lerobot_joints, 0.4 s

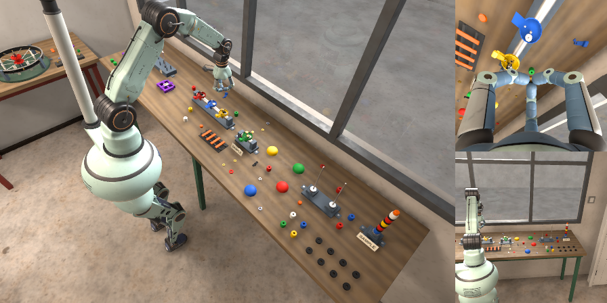R joints -3 33 92 -1 48 -2, 536 31 166, 1 -1 -100, 99 11 1, 7, tips 0 -12 132, 9 5 133, -10 6 133. Torso joints 301. Base. Camera -192 -851 1021, 42 49 -76, 76 -65 0
{"j1.pos": -3.4, "j2.pos": 33.0, "j3.pos": 91.9, "j4.pos": -0.9, "j5.pos": 48.4, "j6.pos": -2.3, "grip.pos": 5, "thumb_x.pos": 0.0, "thumb_y.pos": -11.9, "thumb_z.pos": 131.8, "index_x.pos": 9.5, "index_y.pos": 5.0, "index_z.pos": 132.6, "middle_x.pos": -10.2, "middle_y.pos": 6.3, "middle_z.pos": 132.6, "t1.pos": 300.7, "forward.pos": 0.0, "left.pos": 0.0, "turn_left.pos": 0.0}

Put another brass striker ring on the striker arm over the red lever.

{"j1.pos": -14.7, "j2.pos": 36.1, "j3.pos": 93.5, "j4.pos": -1.6, "j5.pos": 44.0, "j6.pos": -9.5, "grip.pos": 0, "thumb_x.pos": 0.0, "thumb_y.pos": -10.4, "thumb_z.pos": 130.7, "index_x.pos": 7.2, "index_y.pos": 4.1, "index_z.pos": 131.2, "middle_x.pos": -8.2, "middle_y.pos": 4.3, "middle_z.pos": 130.6, "t1.pos": 300.7, "forward.pos": 0.0, "left.pos": -0.2, "turn_left.pos": 0.0}
